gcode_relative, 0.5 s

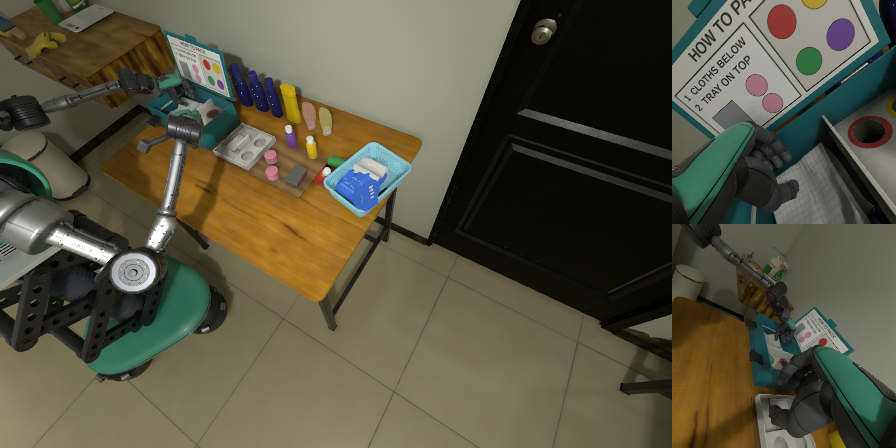R 477 -275 904, 18 26 -95, 51 80 31, 28, tips 15 26 124, 21 68 125, 4 69 125, -12 69 122, -28 70 110. L 717 43 780, 25 0 -97, -97 7 -24, 24, tips 15 -27 124, 21 -67 125, 4 -66 125, -12 -67 122, -28 -69 109. Base. Camera 97 -1014 1528, 42 30 -86, 47 -88 -7

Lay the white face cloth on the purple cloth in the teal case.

T1 G91 G1 X0.0 Y0.0 Z0.0 A0.0 B0.0 C0.0 S27.9
T2 G91 G1 X-5.8 Y1.5 Z30.1 A0.0 B2.2 C0.0 S24.1
